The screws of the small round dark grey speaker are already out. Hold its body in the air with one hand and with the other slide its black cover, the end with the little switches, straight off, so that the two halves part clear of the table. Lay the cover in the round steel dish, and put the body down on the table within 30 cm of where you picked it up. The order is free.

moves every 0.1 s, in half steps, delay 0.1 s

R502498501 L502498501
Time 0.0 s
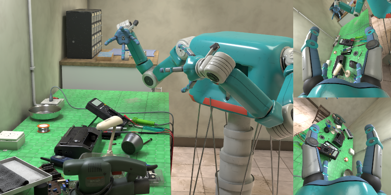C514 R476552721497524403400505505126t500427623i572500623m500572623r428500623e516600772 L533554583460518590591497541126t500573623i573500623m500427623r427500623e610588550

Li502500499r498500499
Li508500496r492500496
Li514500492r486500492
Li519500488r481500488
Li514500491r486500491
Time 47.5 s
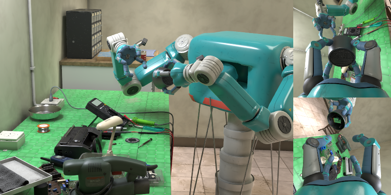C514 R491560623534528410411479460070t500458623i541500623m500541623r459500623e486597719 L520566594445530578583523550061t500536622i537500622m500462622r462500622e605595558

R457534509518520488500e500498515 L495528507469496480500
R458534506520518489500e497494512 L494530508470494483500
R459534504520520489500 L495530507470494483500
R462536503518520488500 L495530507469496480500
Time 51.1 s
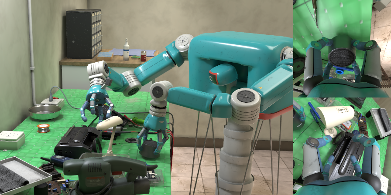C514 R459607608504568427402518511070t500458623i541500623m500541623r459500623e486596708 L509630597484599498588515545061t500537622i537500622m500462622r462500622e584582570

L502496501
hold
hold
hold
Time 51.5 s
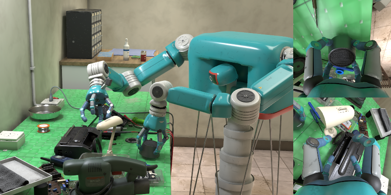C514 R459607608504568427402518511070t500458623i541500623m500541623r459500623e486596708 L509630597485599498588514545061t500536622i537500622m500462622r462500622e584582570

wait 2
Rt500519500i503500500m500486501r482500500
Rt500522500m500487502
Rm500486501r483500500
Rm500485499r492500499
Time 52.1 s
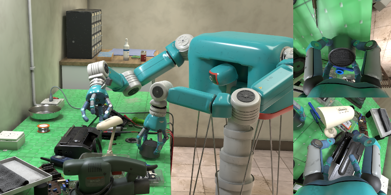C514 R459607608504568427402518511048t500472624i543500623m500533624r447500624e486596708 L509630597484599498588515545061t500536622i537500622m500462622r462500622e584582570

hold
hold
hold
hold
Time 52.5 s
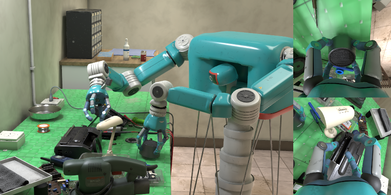C514 R459607608504568427402518511026t500480623i544500623m500520623r439500623e486596708 L509630597484599498588515545061t500536622i537500622m500462622r462500622e584582570

hold
R503500499 Lt500480494i468500488m500533488r533500488
R502504496499500502500 Lt500499500i499500500m500501500r501500500
R502508496 Lt500501500i501500500m500499500r499500500
R502512495497500503500 Lt500502500i502500500m500498500r498500500
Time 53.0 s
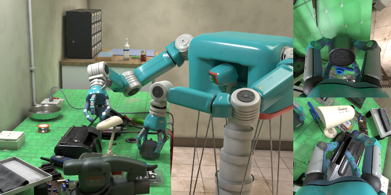C514 R459608607504568426402518511025t500480623i544500623m500519623r439500623e486596708 L509630597484599498588515545065t500538622i539500623m500460623r461500623e584582570

R503514493 Lt500503500i502500500m500498500r498500500
R504514491497502503500 Lt500508500i508500500m500493500r493500500
R504512491 Lt500515501i515500500m500486500r485500500
R503512493498500504500 Li513500500m500488500r487500500
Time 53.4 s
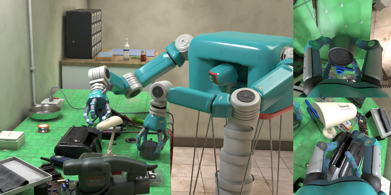C514 R460611605502566425402516512025t500480623i544500623m500518623r439500623e487598708 L509630597484599498588515545075t500544622i544500623m500455623r456500623e584582570

R501512492 Li508500500r492500500
R502514490499500502500 L502496501
R501512487497502501500 L504488502m500499500
R500510489 L506476501
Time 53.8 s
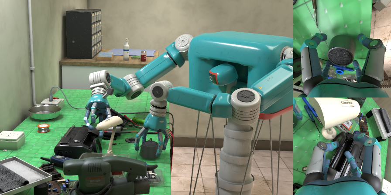C514 R460614603501565424402515511025t500480623i544500623m500518623r439500623e488599707 L509630597485599498588515545096t500554623i554500623m500446623r446500623e584582570

R501508492499500502500 L509458500
R503504493 L513442499
R502502495 L521426496
R502500496 L531416494e509474474
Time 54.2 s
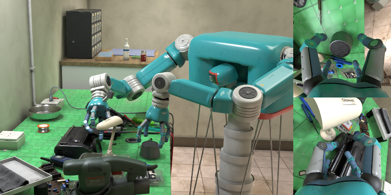C514 R460617601500565424402514512025t500480623i544500623m500518623r439500623e489600705 L511620597484599498588515545096t500554623i554500623m500445623r446500623e584579567

L540414489e514472469
R502498501 L546420485e518452458
L547432483e523436451
L541444485e525444458
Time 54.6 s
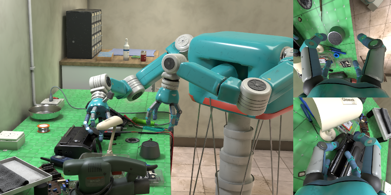C514 R460617601500565424402514512025t500480623i544500623m500518623r439500623e489600705 L520603594484599498588515545096t500554623i554500623m500445623r446500623e587571560

L533460488e523458468
L526472490e519464476
L516484494e510478487
L506492501e504492495
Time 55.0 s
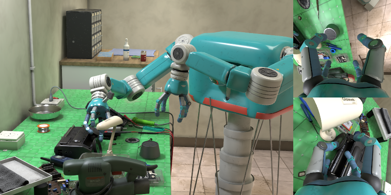C514 R460617601500565424402514512025t500480623i544500623m500518623r439500623e489600705 L526596591484599498588515545096t500554623i554500623m500445623r446500623e592561552

hold
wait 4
L502500501
hold
hold
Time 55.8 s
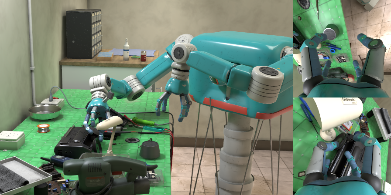C514 R460617601500565424402514512025t500480623i544500623m500518623r439500623e489600705 L527596592484599498588515545096t500554623i554500623m500445623r446500623e592560552

hold
R501498498
R501500494
R501502492
R501504492
R501504492
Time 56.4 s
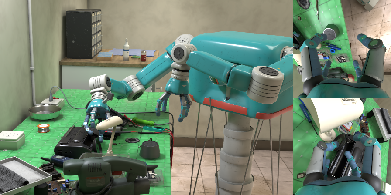C514 R460618599500565424402514512025t500480623i544500623m500518623r439500623e490600704 L527596591484599498588515545096t500554623i554500623m500445623r446500623e592560552

R501502492
R501502492
R501504492
R501506492
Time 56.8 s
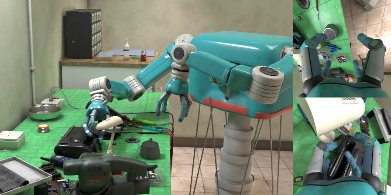C514 R460619597500565424402514512025t500480623i544500623m500518623r439500623e490600702 L527596591484599498588515545096t500554623i554500623m500445623r446500623e592560552

R501506492
R501504492
R503502493
R505502493
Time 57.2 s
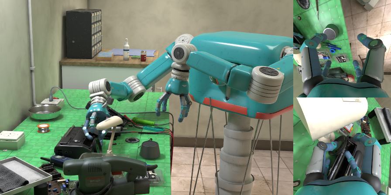C514 R460621595500565424402514512025t500480623i544500623m500518623r439500623e490600700 L527596591484599498588515545096t500554623i554500623m500445623r446500623e592560552

R508502492
R508502492
R508500492
R507500494
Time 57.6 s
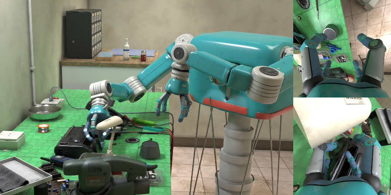C514 R461622594500565424402514512025t500480623i544500623m500519623r439500623e491600699 L527596591484599498588515545096t500554623i554500623m500445623r446500623e592560552

hold
hold
hold
R502496501t500519496m500488499
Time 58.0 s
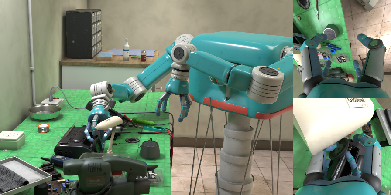C514 R462623593500565424402514512025t500480623i544500623m500519623r439500623e491600698 L527596591484599498588515545096t500554623i554500623m500445623r446500623e592560552

Rt500522494
Rm500487498
Rt500511495m500488496
Rt500511494m500484493
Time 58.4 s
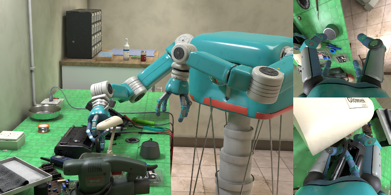C514 R462623593500565424402514512000t500499619i544500623m500511624r439500623e491600698 L527596591484599498588515545096t500554623i554500623m500445623r446500623e592560552

Rt500512493m500484492
Rt500512493
hold
Rt500512490
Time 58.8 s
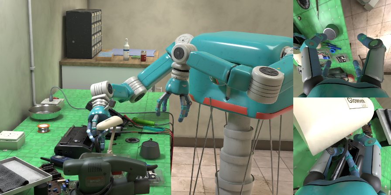C514 R462622593500565424402514512000t500501620i544500623m500511625r439500623e491600698 L527596591484599498588515545096t500554623i554500623m500445623r446500623e592560552

Rt500513487
hold
hold
R501492507
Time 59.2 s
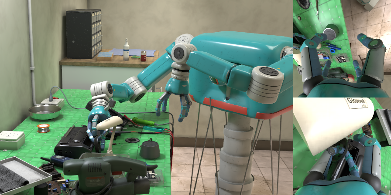C514 R462622593500565424402514512000t500501619i544500623m500511625r439500623e491600698 L527596591484599498588515545096t500554623i554500623m500445623r446500623e592560552

R501486513
R500478526
R500470535e497504527
R500458546
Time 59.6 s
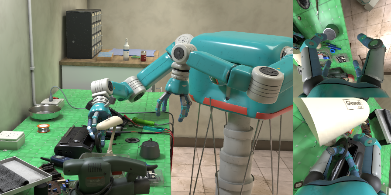C514 R462620596500565424402514512000t500501618i544500623m500511625r439500623e491600701 L527596591484599498588515545096t500554623i554500623m500445623r446500623e592560552

R498448554
R497440557
R497436557
R496440549
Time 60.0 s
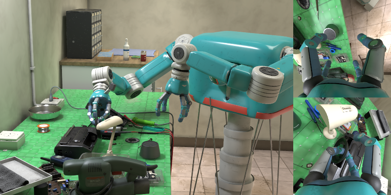C514 R461608608500565424402514512000t500502618i544500623m500512625r439500623e488599710 L527596592484599498588515545096t500554623i554500623m500445623r446500623e592560552

R494448539
R494458528
R496466520
R497480512
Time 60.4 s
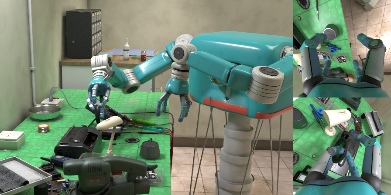C514 R459599615500565424402514512000t500502618i544500623m500512625r439500623e485595716 L527596591484599498588515545096t500554623i554500623m500445623r446500623e592560552

hold
hold
hold
R496490509497508497500e505508504
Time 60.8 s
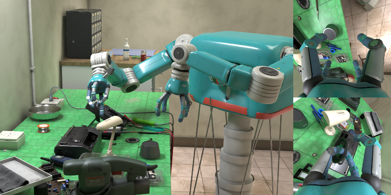C514 R459597616500565424402514512000t500502618i544500623m500512625r439500623e484594717 L527596591484599498588515545096t500554623i554500623m500445623r446500623e592560552

R492484518493516495500e506512511
R488480527492522492500
R480476535491526492500
R475476542489530491500
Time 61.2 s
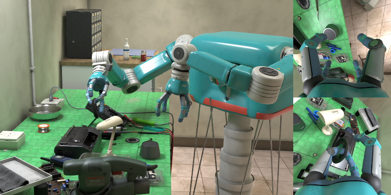C514 R456594620493562422405519523000t500503617i544500623m500512625r439500623e485595719 L527596592484599498588515545096t500554623i554500623m500445623r446500623e592560552

R473478547488532488500
R471480551488534488500
R469482552488534488500
R469484552488532488500e518518528
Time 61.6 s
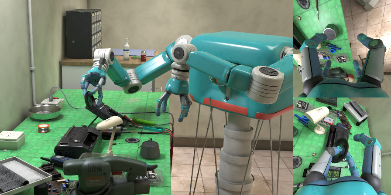C514 R449590630479556420415530543000t500503617i544500623m500512625r439500623e487597727 L527596591484599498588515545096t500554623i554500623m500445623r446500623e592560552

R468486554488532488500
R466488553487534490500
R465488555489534491500
R465488555490534489500
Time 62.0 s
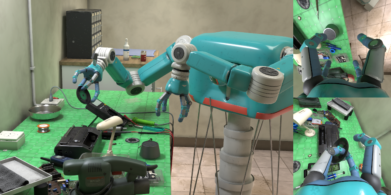C514 R441588641464551422431541559000t500503617i544500623m500512625r439500623e491601734 L527596591484599498588515545096t500554623i554500623m500445623r446500623e592560552

R463490556488534488500
R463492556488534488500e517516512
R463494556488532488500
R463496556488532488500
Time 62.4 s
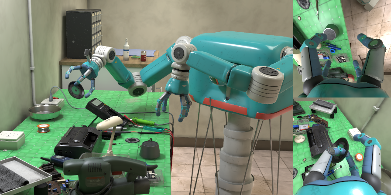C514 R433586653449548429451552570000t500504616i544500623m500512625r439500623e494603738 L527596592484599498588515545096t500554623i554500623m500445623r446500623e592560552

R463496556489534491500
R463496556489534491500
R463496556488534488500
R461498555488534488500e507510494
